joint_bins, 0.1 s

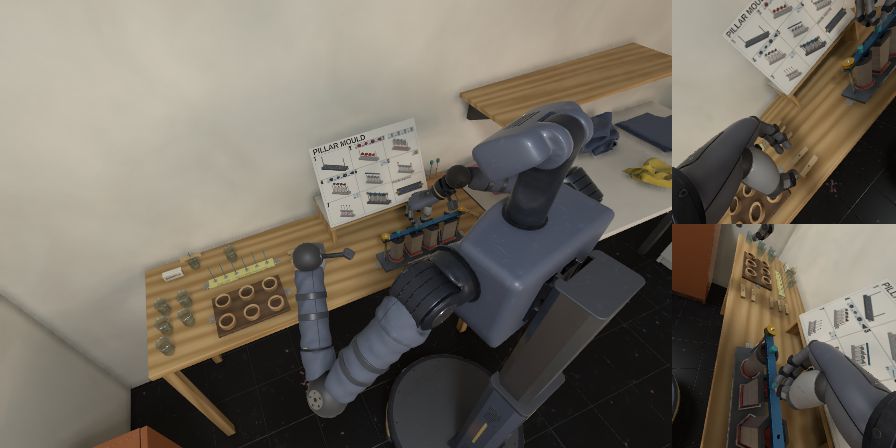R joints 30 48 -46 127 49 -68 12, 428 -122 170, 1 0 -100, 67 74 1, 0, tips 15 40 124, 21 51 124, 4 52 124, -10 41 65, -22 40 59. L joints 4 42 3 130 54 -87 -1, 430 268 217, 0 0 -100, -87 50 0, 31, tips 16 -24 124, 24 -70 125, 7 -70 125, -10 -40 66, -22 -39 59. Torso joints 791. Base. Camera -176 536 1097, 60 -34 -72, -56 -83 -8

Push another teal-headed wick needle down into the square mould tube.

129 127 128 126 128 128 127 0 128 128 128 128 128 128 128 127 128 128 128 128 128 128 128 128 128 128 128 128 128 128 81 128 128 128 128 128 128 128 128 128 128 128 128 128 128 128 128 128 128 128
